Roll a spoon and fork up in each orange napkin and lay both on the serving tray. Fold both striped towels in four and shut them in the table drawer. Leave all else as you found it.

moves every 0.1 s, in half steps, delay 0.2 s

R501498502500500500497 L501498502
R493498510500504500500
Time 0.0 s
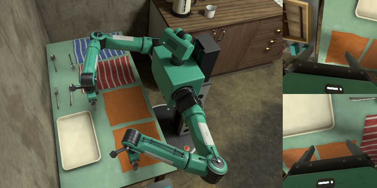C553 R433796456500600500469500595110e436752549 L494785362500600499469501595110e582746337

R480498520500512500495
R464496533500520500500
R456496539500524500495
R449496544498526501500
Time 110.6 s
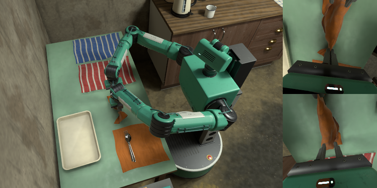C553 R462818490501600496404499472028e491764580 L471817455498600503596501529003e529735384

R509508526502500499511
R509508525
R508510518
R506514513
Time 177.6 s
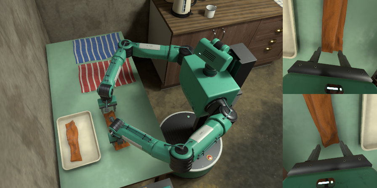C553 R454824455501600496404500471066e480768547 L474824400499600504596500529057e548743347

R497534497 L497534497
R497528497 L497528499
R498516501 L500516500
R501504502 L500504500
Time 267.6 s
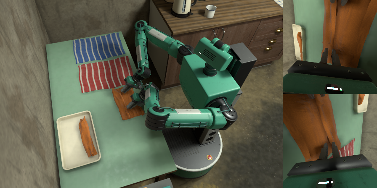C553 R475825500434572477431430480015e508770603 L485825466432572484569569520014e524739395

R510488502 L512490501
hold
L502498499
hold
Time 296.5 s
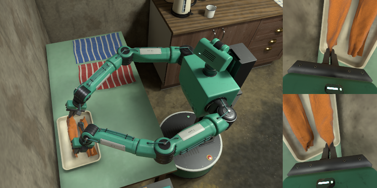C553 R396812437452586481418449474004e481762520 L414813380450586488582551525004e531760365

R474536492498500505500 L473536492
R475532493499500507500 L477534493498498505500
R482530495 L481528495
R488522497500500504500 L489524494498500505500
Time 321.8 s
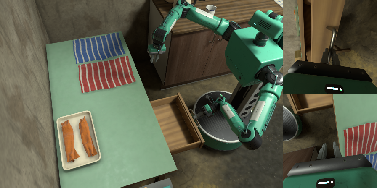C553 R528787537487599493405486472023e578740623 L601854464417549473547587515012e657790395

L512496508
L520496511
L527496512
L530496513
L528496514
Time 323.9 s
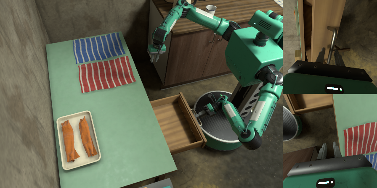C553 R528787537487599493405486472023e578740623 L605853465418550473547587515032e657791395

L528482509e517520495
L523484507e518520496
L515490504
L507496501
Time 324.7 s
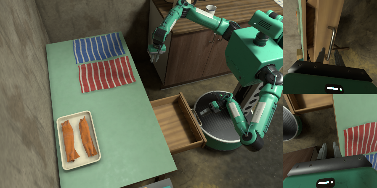C553 R528787537487599493405486472023e578740623 L612848468418550473547587515032e660795394

R513500501500506500500 L492490532505500487497
R518502501500508500500 L487486541507500482500
R519502503499510498500 L488486542506500480500
R521502502499510498500 L489484540506500480500
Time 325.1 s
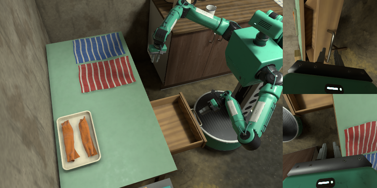C553 R530787537487599493404486476023e578740624 L610847473422557475554582518029e655795397

R522502501499510498500 L489482535505500482500e462482519
R524502500500512500500 L487478530507498482500
R524502500500512500500 L487474525508494479500
R526502499499512498500 L488468523511492471500
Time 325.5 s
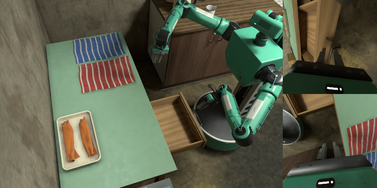C553 R534788537488599494402487484023e579740625 L607844480431569477565573522029e647792402

R526502499501514497500 L488464523512490468497
R528502499501514497500 L486462524513490466500
R530504498499514498500 L488462523513490466500
R530504500499514498500e503494503 L489462520513490470500
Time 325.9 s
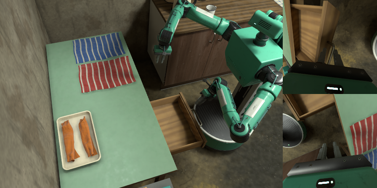C553 R539789537488599495401488493023e579739626 L604837485449584479577555532026e642787404

R530504500499514498500 L488464518511490475500
R532502499499516498500 L481468513510488483500
R530504500499516498500 L476470506510484487500
R532504499501516497500 L470468502510480487500
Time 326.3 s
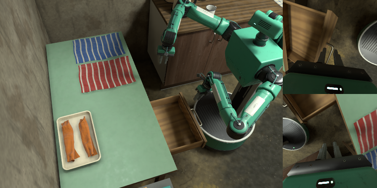C553 R545790537489599496401489504023e580738627 L601830488467593484583537543026e639783407

R533504501501516497500 L467466499511476486500
R535506500499518498500 L462464499513472485500
R533506501499518498500 L459462501513470485500e484478514
R534504498499518498500 L458458503513468485500e483460512
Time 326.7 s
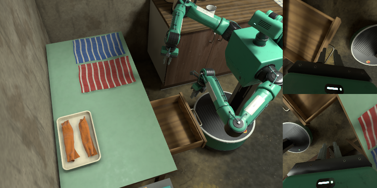C553 R551792537490599497402491516023e580738628 L594823489479597487577524559026e636781409

R535504500499516498500 L460458503513468485500e485458511
R535504500499516498500 L461460502513470485500e486470513
R534506498501518497500 L463464501513474485500
R534504498501518497500 L466468502510478489500
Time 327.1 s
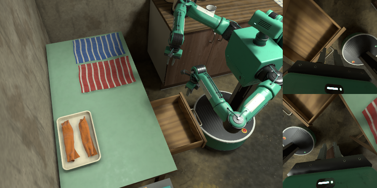C553 R558793537491600498404492528023e581737629 L585815489493600494564510577026e633774412

R534504498499518498500 L470474500509480490500
R537504499499516498500e502494499 L471480499505482496500
R537504499499516498500e503490497 L471486499502482499500
R534504498499516498500 L470490500500480500500
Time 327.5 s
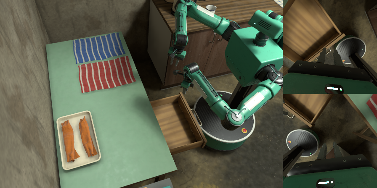C553 R565795536493600499409494541023e581736629 L578809489500600500551500586026e630772415

R532504499499518498500 L467492499500476500500
R532506499501518497500 L461492500500472500500
R535504500501516497500 L458492499500470500500
R535504500499516498500 L455490498498468501500
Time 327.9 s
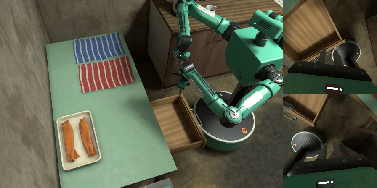C553 R572796536494600500415495552023e582735629 L570808489501600500536500593026e627771418

R532504499499516498500 L454490499498468501500
R532504499499516498500 L450490500501466502500
R530504498499516498500 L447490499501464502500
R530504500499516498500 L447490499500464500500
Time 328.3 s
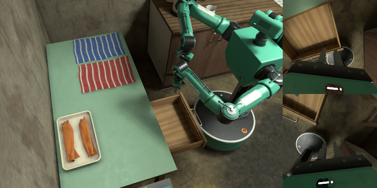C553 R578797536496600500421497561023e582734629 L560806489501600500513500599026e624769424

R530504500501514497500 L447490499498464501500
R529504501501514497500 L449490498498464501500
R528504499499514498500 L449488498500464500500e480482539
R525504498499512498500 L450488500500466500500
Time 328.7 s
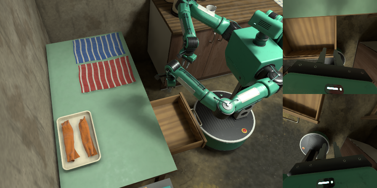C553 R584798536497600501428498570023e582733628 L549804488501600500487501599026e619768431

R525502498499512498500 L452490499499466503500
R523502498499512498500 L454492499499468503500
R523502498499510498500e502492495 L455490498501470502500
R523502498500510500500e502492495 L461490500500472500500
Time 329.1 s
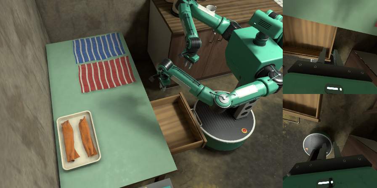C553 R589799536499600500435499576023e582733627 L538802488501600500463501593026e615764439

R522502499500510500500 L465492500500474500500
R519502498499508498500 L467492499500478500500
R517502499499508498500 L471492499501482502500
L485494500499490503500
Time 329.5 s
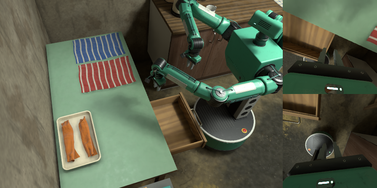C553 R593800536500600500440500580023e582732627 L530801488501600500446501584026e612762448

hold
L503498497
hold
hold
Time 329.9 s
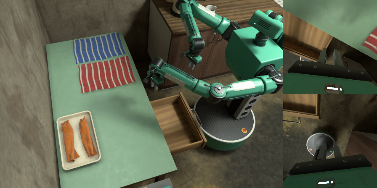C553 R594801536500600500442500582023e582731627 L527800488500600500442500582026e611762451

hold
R503498497
hold
hold
hold
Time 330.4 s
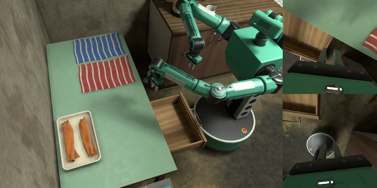C553 R594801536500600500442500581023e582731626 L527800488500600500442500582026e612762451

L504498500
B504498498
B511495495
B520490492
B528486488
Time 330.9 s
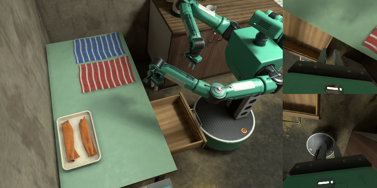C553 R593800536500600500443500582023e580731627 L526800489500600500443500582026e609762451

B535482485
B541479482
B547476480
B551474478
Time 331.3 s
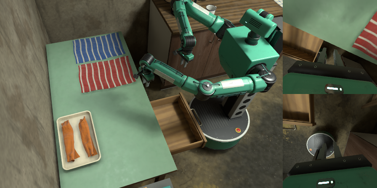C553 R576801544500600500446500584023e569732635 L508801500500600500446500584026e590762459

B554472477
B556471476
B558470475
B557471475
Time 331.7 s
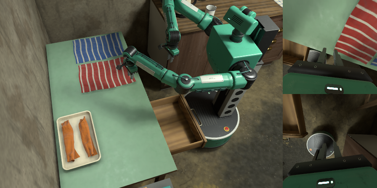C553 R552801557500600500452500588023e551731649 L481801517500600500452500588026e560762471

B555472476
B552473477
B549475479
B544478481
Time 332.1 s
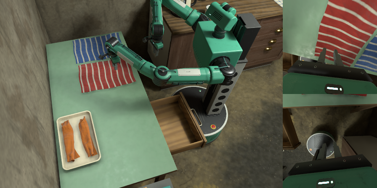C553 R530801571500600500457500590023e537731660 L457801536500600500458500591026e537762482

B537481484
R503498497 B530484487
B523488490
B515493493
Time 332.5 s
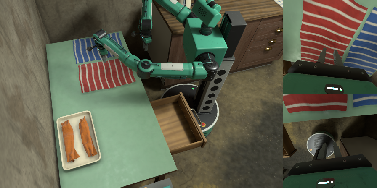C553 R511801585500600500462500593023e521731676 L436801554500600500463501593026e509762498

hold
B502499499
hold
B502499500
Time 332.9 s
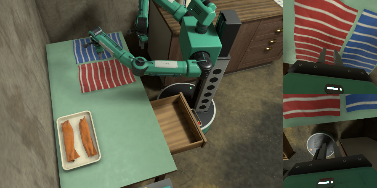C553 R508801587500600500464500593023e518731678 L432800558500600500464500593026e504762500

B503499499
B504498498
B505498498
B505497498
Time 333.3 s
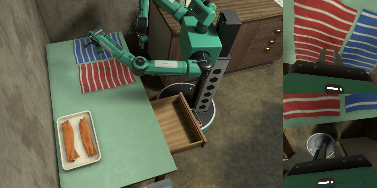C553 R507801588500600500464500593023e518732679 L431801559500600500464500593026e503762502

B506497498
B507497497
B508497497
B508496496
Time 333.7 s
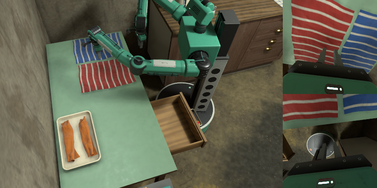C553 R505801590500600500464500593023e516731680 L429800561500600500465500594026e501762503

B508495496
B509495496
B509496496
B510496496
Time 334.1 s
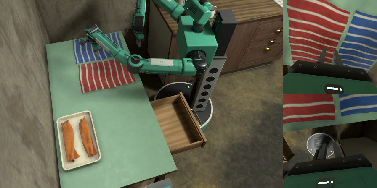C553 R501801593500600500466500594023e513731684 L425800565500600500466500594026e496762507

B510495496
B510495496
B510495496
B510495496
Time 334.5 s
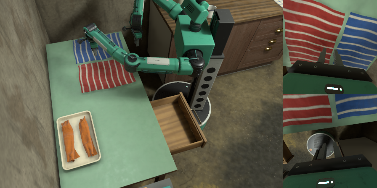C553 R497801596500600500467500594023e511731687 L420801569500600500467500594026e491762510

L503498497 B510495496
B510495495
B510495496
B509495496
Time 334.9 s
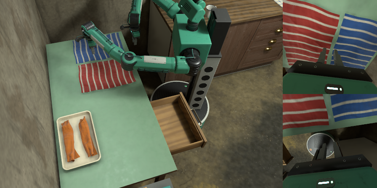C553 R493801599500600500468500595023e508731690 L416800573500600500468500595026e486762513

B508496496
B508496496
B508496497
B508496497
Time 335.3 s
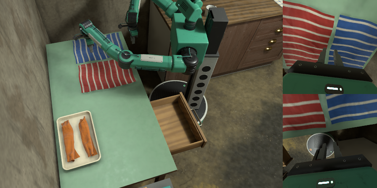C553 R490801603500600500469500595023e506731693 L413800577500600500469500595026e481762516

B507497497
B506497497
B505497498
B505498498
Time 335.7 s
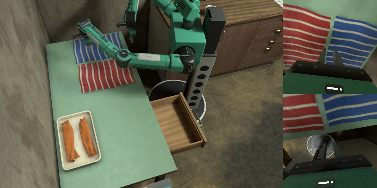C553 R487801605500600500470500595023e504731695 L409801580500600500470500595026e478762519

B504498498
B503499499
B502499499
hold
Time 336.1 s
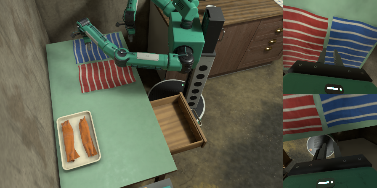C553 R485801606500600500470500595023e502731696 L408801582500600500471500596026e476762520

hold
hold
hold
hold
hold
